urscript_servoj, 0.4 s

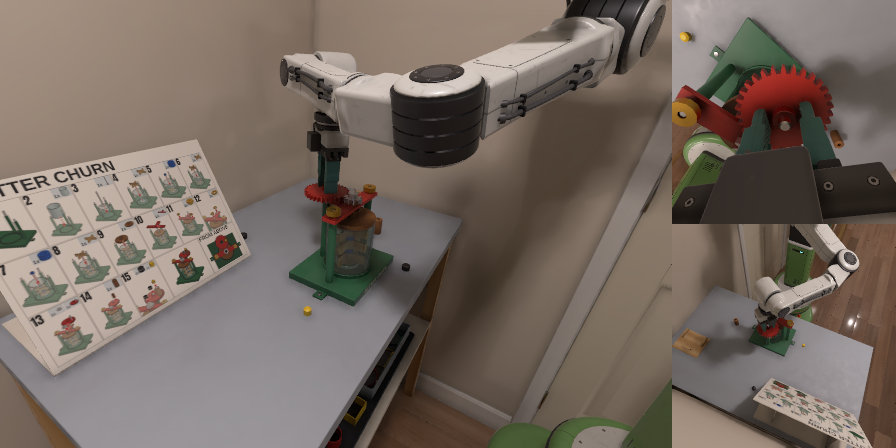R joints -73 73 89 105 -73 -95 -84, 737 132 204, 0 1 -100, 80 -61 0, 33. Torso joints 580. Base. Camera 359 724 472, 45 -76 -46, -84 -53 6
servoj([-1.2664, 1.2698, 1.5612, 1.8331, -1.2750, -1.6596, -1.4718])
rq_move(166)
set_torso([0.580])
set_base([0.000, 0.000, 0.0000])

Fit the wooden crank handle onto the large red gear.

servoj([-1.2422, 1.3523, 1.4815, 1.8635, -1.3859, -1.7213, -1.5095])
rq_move(147)
set_base([0.000, 0.000, -0.0001])
